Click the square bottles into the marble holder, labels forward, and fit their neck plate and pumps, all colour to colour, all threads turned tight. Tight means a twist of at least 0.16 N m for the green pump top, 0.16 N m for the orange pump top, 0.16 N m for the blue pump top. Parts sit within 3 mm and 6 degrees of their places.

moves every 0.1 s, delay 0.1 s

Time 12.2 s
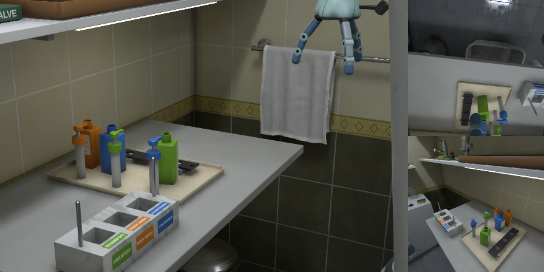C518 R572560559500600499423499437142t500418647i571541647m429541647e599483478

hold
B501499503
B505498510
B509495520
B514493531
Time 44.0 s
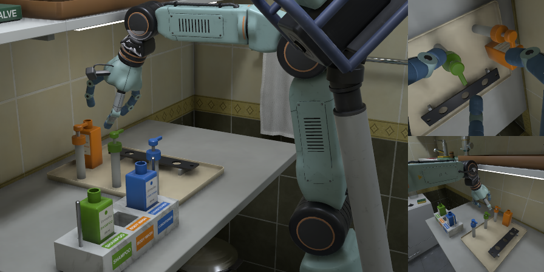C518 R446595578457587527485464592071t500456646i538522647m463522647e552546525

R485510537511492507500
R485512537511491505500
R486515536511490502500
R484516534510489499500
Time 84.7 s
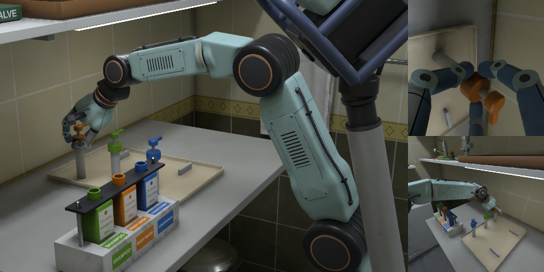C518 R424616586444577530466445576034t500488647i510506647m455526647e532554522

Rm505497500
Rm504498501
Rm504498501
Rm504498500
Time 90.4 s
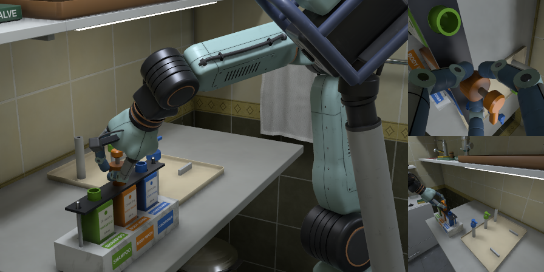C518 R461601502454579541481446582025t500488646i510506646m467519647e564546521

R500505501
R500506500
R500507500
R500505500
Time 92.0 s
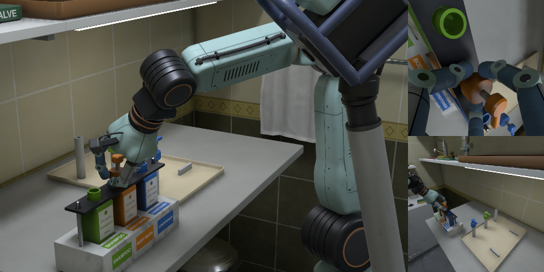C518 R461605503455583534480454586026t500487646i510506646m467519647e566546520

R501500499t500501500i500499500
R502500499
R501500500
R501500501t500501501i499499500
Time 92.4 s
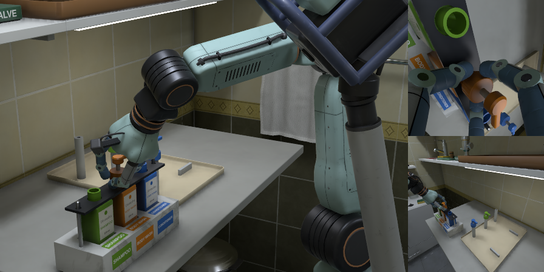C518 R461604502455583534480454586026t500488646i511507647m468520647e567546521

R500500502t500502500i498499499
Rt500503500i497498499
R498501501i496498499
R498501500
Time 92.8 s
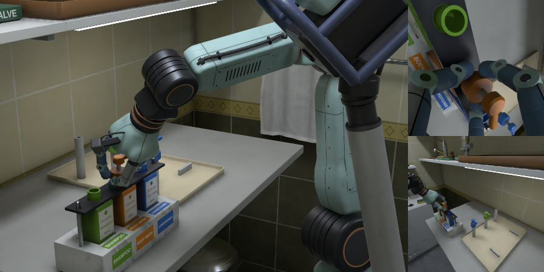C518 R461604503455583534480454586025t500489647i510506647m467519647e567546521

Rt500501499
R500503499t500500499i497500498
R500504499
hold
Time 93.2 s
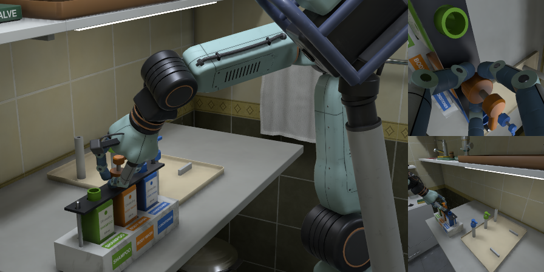C518 R461605503455583534480454586023t500490646i509506646m466519647e566546520

R500503500t500496502i503500501
Rt500494502i504500501
Rt500494503i505500502
Ri501500500
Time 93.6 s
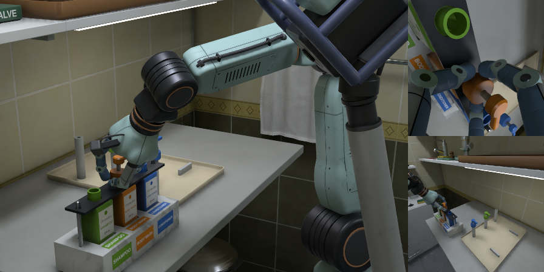C518 R461605503455583534480454586025t500490645i511506647m467520647e566546520

Ri502502500m494503501
Rt500495503
Rt500495502i501502500m494504501
Rm493503501
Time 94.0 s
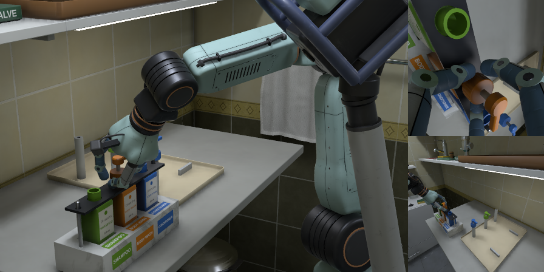C518 R461605502455583534480454586029t500491646i513507647m464522648e566546521

Rm493502500
Rm493500500
Rm492499500
Rm492499500
R500503501499500500500
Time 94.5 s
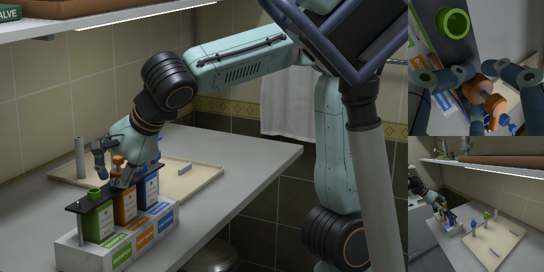C518 R461605503455583534480454586032t500490645i513508647m460525648e566546520

hold
R500503500
hold
hold
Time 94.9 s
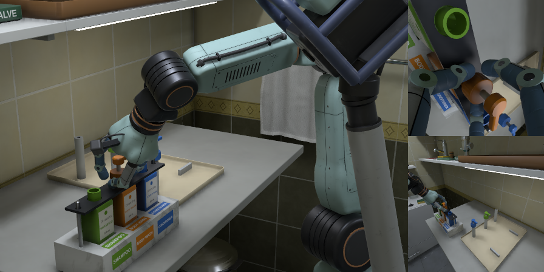C518 R461605503455583534480454586033t500490645i513508647m458525648e566546521

hold
R500501499
R501497496
R504491494m498501500
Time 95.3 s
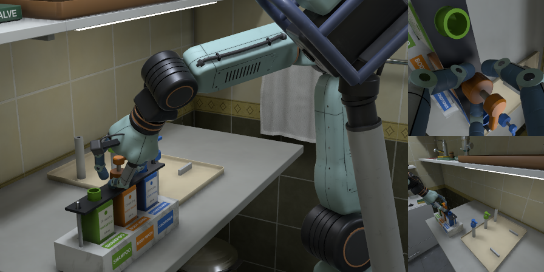C518 R461605502455583534480454586035t500489646i513508647m457525648e566546521

R508484492m500502499
R511480492
R511480492
R509484494
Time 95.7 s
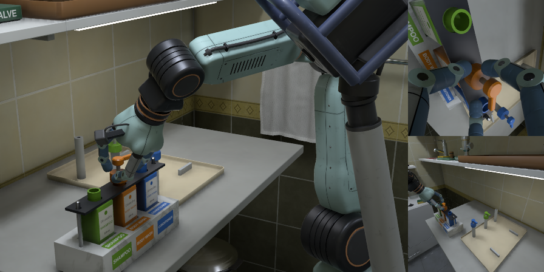C518 R465598499455583533480454586039t500486647i513508647m454526647e567546524

R507488495
hold
R501498499
hold
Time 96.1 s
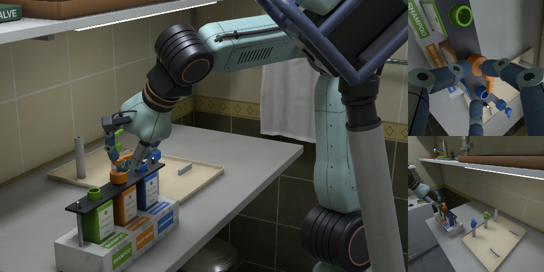C518 R467593497455583533480454587039t500486647i513508647m454526647e567546525

hold
Rt500489500i512507500m519489500
Rt500483499i514508499m518489499
Ri512507500
Rm506497499
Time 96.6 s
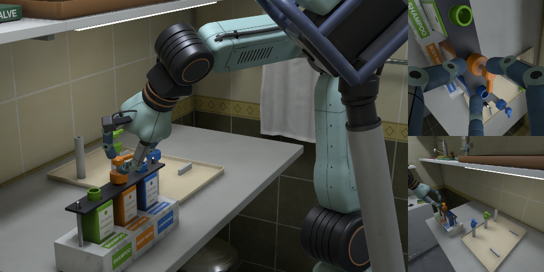C518 R467593497455583533480454587044t500473647i523513646m469518647e567546525

hold
Rt500499500
R500498500501498499500
R500490501504490494500
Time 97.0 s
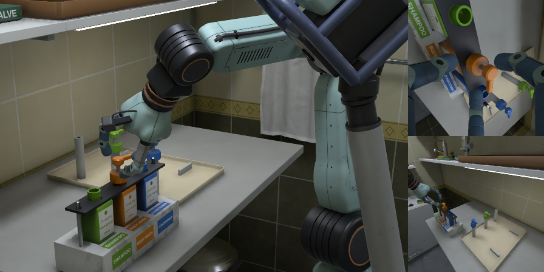C518 R467593497455583533479454586047t500469646i527516647m473516646e567546525

R500482502507481489500
R499483503510471485500
R498490504513465482500
R498495505513461480500
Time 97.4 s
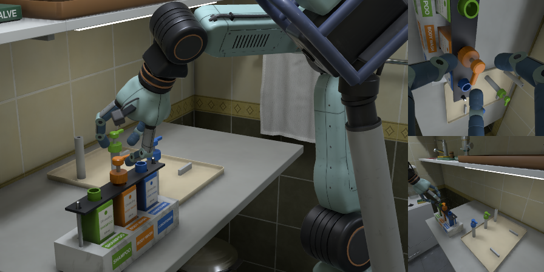C518 R467587498461588529438452562047t500468646i527516647m473516646e566546522

R497498505512460481500
R497499506511459482500
R497500506510459483500
R497502505509459483500
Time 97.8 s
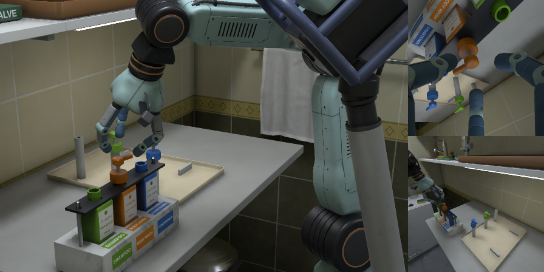C518 R466586500469592522407466513047t500468646i527516647m473516646e564546519

R498502505508457484500
R497503505506456485500
R498503505505458486500
R497503505504457487500
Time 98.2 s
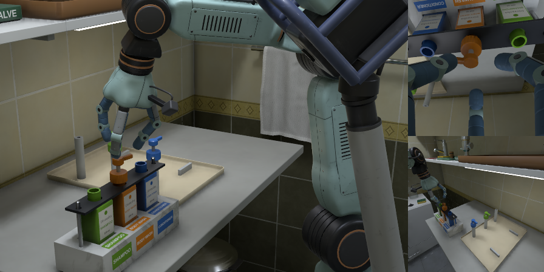C518 R465587502481597514418492443047t500468646i527516647m473516646e559546515

R497504505503457487500
R497504506502456488500
R497504506501455489500
R497504506500455490500
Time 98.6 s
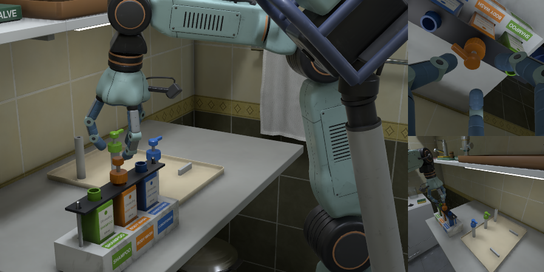C518 R464589504490599508463504407047t500468646i527516647m473516646e555547513

R497504505498457491500
R498504504497461493500
R498505504498465494500
R499512503499472497500
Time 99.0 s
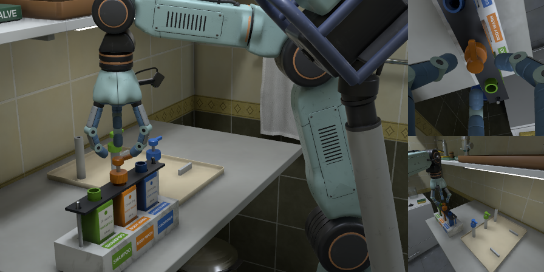C518 R464591506499600501524501403047t500468646i527516647m473516646e549548511

R499521501499479499500
R501522500500484500500
R500520500500486500500
R500515500500490500500
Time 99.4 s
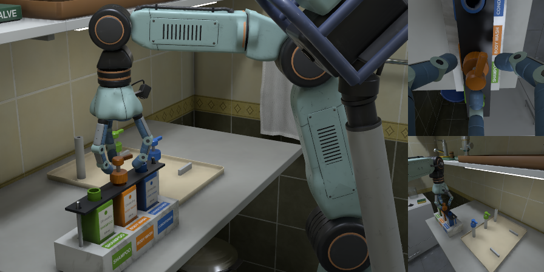C518 R463599506501600500553499415047t500468646i527516647m473516646e548548511

R500509500500495500500
R500504500500497500500
R500501500
hold
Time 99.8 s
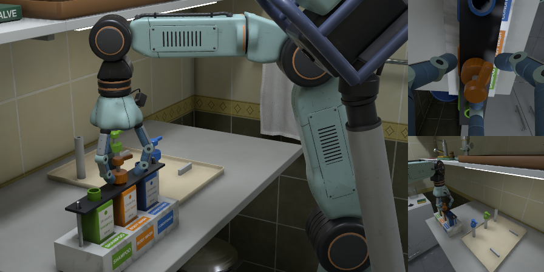C518 R463602506502600500560499420047t500468646i527516647m473516646e549548511

hold
Rt500505500i494497500m505497500
Rt500512500i489494500m510494500
Rt500512500i489493499m510494500
Rt500503500i498499499m502499500
Rt500500498i498499497m504497497
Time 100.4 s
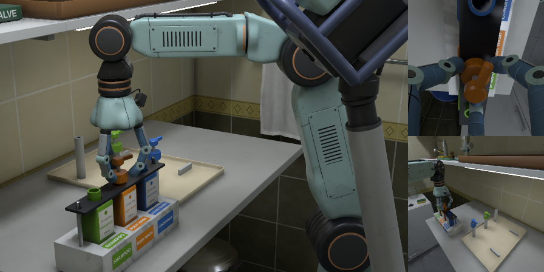C518 R463602506502600500560499420030t500478647i519511647m478513648e549548511

Rt500502498i495497497m507496496
Rt500501498i497498498m505497497
R500501499t500502499i496498499m505497498
R499501498500501500500m505496498
R499501498
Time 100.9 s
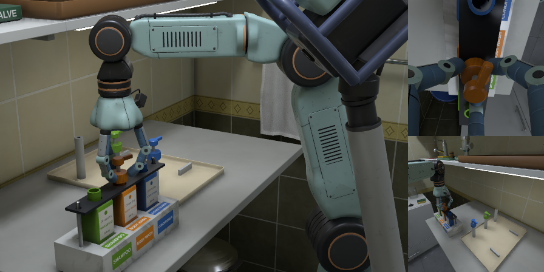C518 R463603506502600500560499420030t500477645i518510645m479512646e549548511

R499502498i495498498m504497498
R499502499500500501500t500504499i494498498m505497498
R500503499t500505498i493498497m505497498
Rt500506498i491497497m506496498
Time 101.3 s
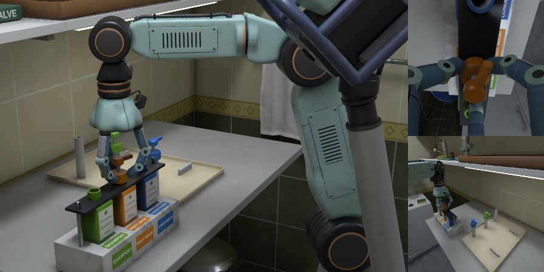C518 R463603506501600500559499419029t500477645i519510645m480512645e549548511

R499503499500503500500i492497497m506496497
R499503499500522500500
R499503499500542500500
R499503499500550500500
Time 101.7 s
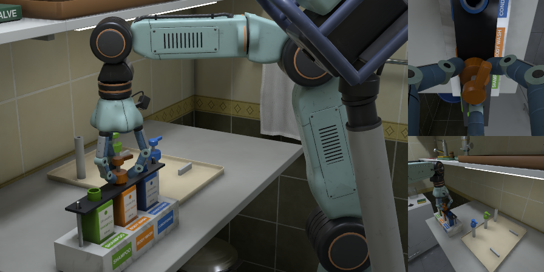C518 R463603506501600500539500408028t500477645i518509645m480511645e549548511

R499503499500553500500
R499503500500553501500
R499504500500553501500
R499504500500553500500
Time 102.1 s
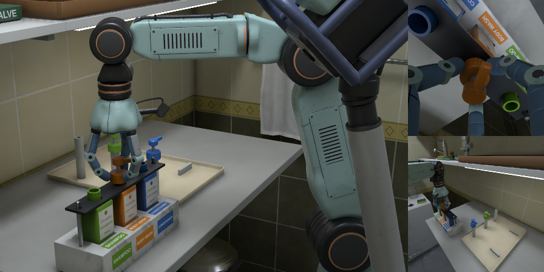C518 R463604506501600500472500404028t500477645i518509645m480512645e549548511

R499504500500553500500
R499504500500553500500
R500503500500552500500
R500503501500552500500m506494498
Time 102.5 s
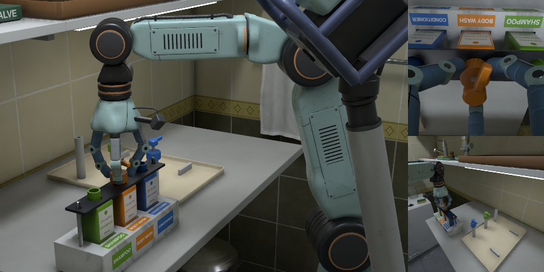C518 R463604505501600500412501453028t500478645i518509645m480512645e549548511

R500504501500553500500
R500504500500553500500
R500503500500553500500
R500503501501553500500
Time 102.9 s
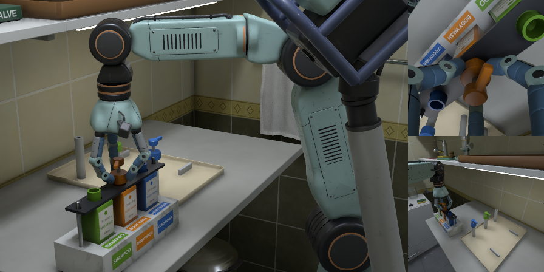C518 R463604505501600500404501529028t500478645i518510645m480512645e549548511

R501504501501552500500
R501504500500553500500
R501503500500553500500
R501503500500553500500
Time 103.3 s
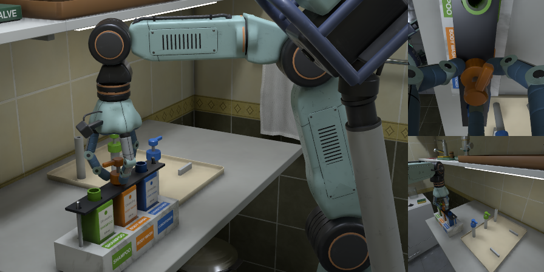C518 R463604506501600500463500593028t500478645i519510645m480512645e549548511

R501504500500554500500
R501504499500554500500
R501503499500553500500
R501503499500553500500
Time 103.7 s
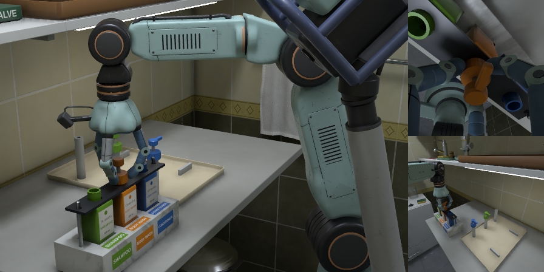C518 R463604506501600500531500595028t500478645i519510645m480512645e549548511

R501504499500551500500
R501504499500544500500
R501503498500536500500
R500503498500521500500i491498497m504494498
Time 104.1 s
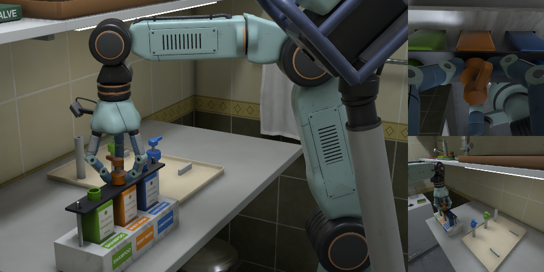C518 R463604506501600500587499549028t500478645i519509645m481512645e549548511

hold
hold
hold
Rt500503499i495499499m502497499
